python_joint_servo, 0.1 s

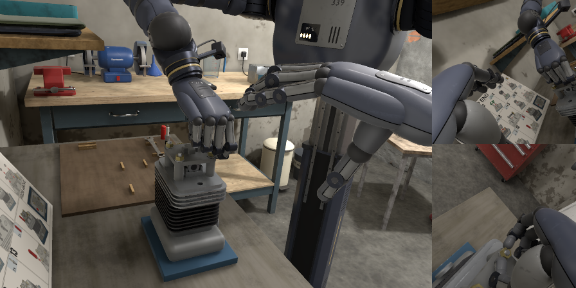R joints 95 29 -112 98 108 -35 -25, 491 -2 1054, -1 0 -100, 12 99 0, 5, tips 20 33 106, 18 62 108, 6 43 72, -10 40 65, -21 39 59. L joints 52 36 -27 64 120 -87 -74, 593 195 1166, 3 -64 -76, -4 76 -65, 96, tips 15 12 123, 21 -106 124, 4 -107 125, -13 -107 121, -28 -103 103. Torso joints 837. Base. Camera 895 335 1286, -72 -58 -36, -65 76 7
right.servo_j([1.656, 0.508, -1.955, 1.712, 1.888, -0.615, -0.443])
right.gripper.move(0.005)
right.move_thumb(0.020, 0.033, 0.106)
right.move_index(0.018, 0.062, 0.108)
right.move_middle(0.006, 0.043, 0.072)
right.move_ring(-0.010, 0.040, 0.065)
right.move_little(-0.021, 0.039, 0.059)
left.servo_j([0.900, 0.621, -0.464, 1.113, 2.097, -1.516, -1.290])
left.gripper.move(0.096)
left.move_thumb(0.015, 0.012, 0.123)
left.move_index(0.021, -0.106, 0.124)
left.move_middle(0.004, -0.107, 0.125)
left.move_ring(-0.013, -0.107, 0.121)
left.move_little(-0.028, -0.103, 0.103)
torso.move(0.837)
base.move(0.000, 0.000, 0.000)

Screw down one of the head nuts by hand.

right.servo_j([1.657, 0.509, -1.960, 1.712, 1.872, -0.608, -0.429])
right.gripper.move(0.000)
right.move_thumb(0.019, 0.040, 0.102)
right.move_index(0.020, 0.054, 0.104)
right.move_middle(0.006, 0.043, 0.069)
right.move_ring(-0.010, 0.040, 0.062)
right.move_little(-0.021, 0.039, 0.056)
left.servo_j([0.903, 0.618, -0.466, 1.108, 2.095, -1.516, -1.291])
left.move_thumb(0.016, 0.012, 0.123)
left.move_middle(0.004, -0.106, 0.125)
left.move_little(-0.028, -0.105, 0.103)
